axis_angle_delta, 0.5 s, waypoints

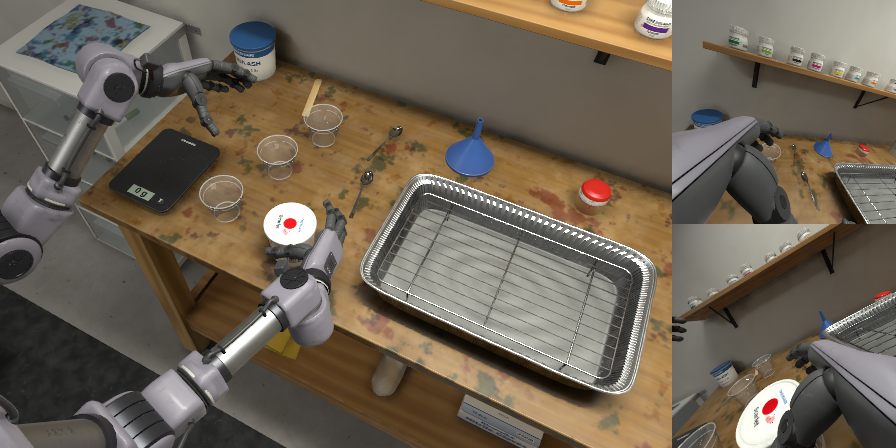R 578 -5 962, 17 91 -38, 98 -13 13, 96, tips 15 -26 117, 27 119 116, 5 120 117, -17 120 114, -42 113 95. L 599 172 1148, 31 -70 -64, -91 -41 0, 96, tips 15 23 117, 27 -116 118, 5 -117 119, -17 -117 116, -42 -112 96. Base. Camera 185 -487 1811, 43 41 -80, 70 -72 0

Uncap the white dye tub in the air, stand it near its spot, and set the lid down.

right position: 0.3 1.7 -4.5; rotation: 0.97 -0.21 0.13 4.7; thumb: 0.0 0.0 0.0; index: 0.0 0.0 0.0; middle: 0.0 0.0 0.0; ring: 0.0 0.0 0.0; little: 0.0 0.2 -0.1
left position: 0.0 0.0 0.0; rotation: -0.70 0.05 -0.71 0.1; thumb: 0.0 0.0 0.0; index: 0.0 -0.1 0.0; middle: 0.0 0.0 0.1; ring: 0.0 0.0 0.0; little: 0.0 0.0 0.0
base: 0.0 0.0 0.0
